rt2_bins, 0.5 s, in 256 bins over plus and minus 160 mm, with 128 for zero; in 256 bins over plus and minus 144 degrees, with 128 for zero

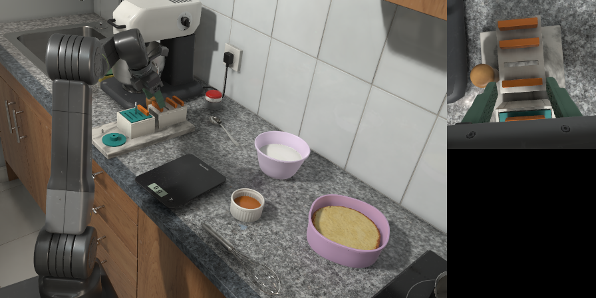R 473 425 113, 41 7 -91, 15 -99 0, 62. Base. Camera -104 -773 808, 49 68 -55, 84 -53 11

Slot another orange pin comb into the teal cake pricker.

0 129 128 116 128 128 128 141 128 128 128
